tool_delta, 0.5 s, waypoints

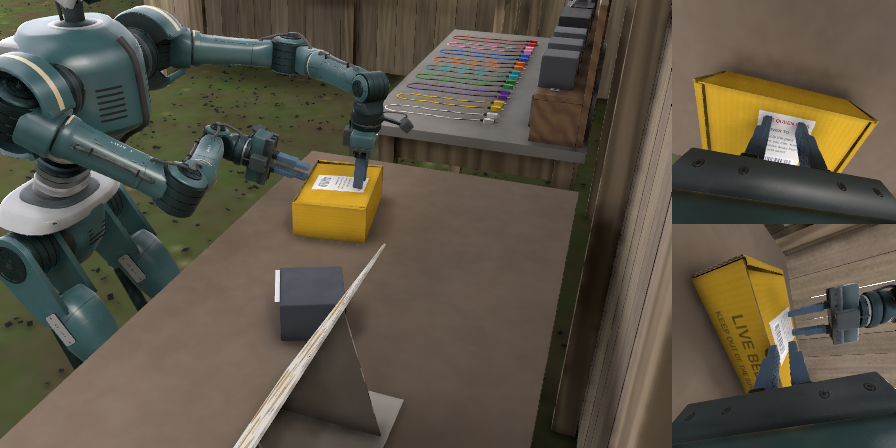R -67 649 1467, 95 25 -19, 25 -97 -5, 14. L 59 655 1440, -8 100 1, -20 0 -98, 34. Base. Camera 747, 0 47 88, 100 -1 0

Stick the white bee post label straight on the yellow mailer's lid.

R500459508530500501501 L497499504500500500499 B500500500
